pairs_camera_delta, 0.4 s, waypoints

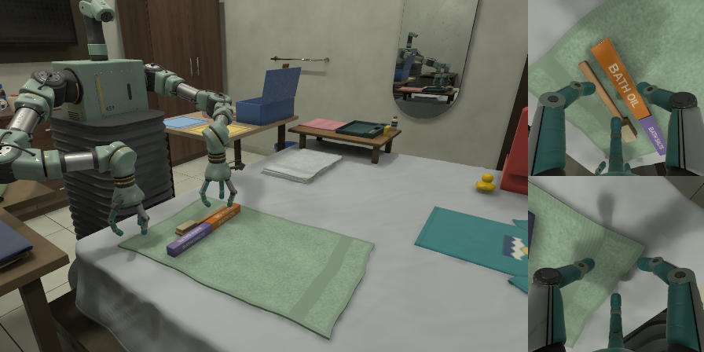R -415 167 1069, 6 94 34, -85 -13 51, 70, tips 0 -43 146, 37 21 146, -37 21 147. L -157 88 1185, 1 93 37, 85 19 -49, 68, tips 0 42 147, 36 -21 146, -36 -21 147. Base. Camera 597, 0 -93 -37

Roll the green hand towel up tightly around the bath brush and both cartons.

R: position x=+0 y=+0 z=+0 rotation rx=-0.1 ry=+0.0 rz=+0.0 grip=+1 thumb thumb_x=+0 thumb_y=+0 thumb_z=+0 index index_x=+0 index_y=+0 index_z=+0 middle middle_x=+0 middle_y=+0 middle_z=+0 | L: position x=-71 y=-46 z=+93 rotation rx=-1.6 ry=+0.9 rz=-2.5 grip=+2 thumb thumb_x=+0 thumb_y=+1 thumb_z=+0 index index_x=+1 index_y=+0 index_z=+0 middle middle_x=+0 middle_y=+0 middle_z=+0 | base forward=+0 left=+0 turn_left=+0.0
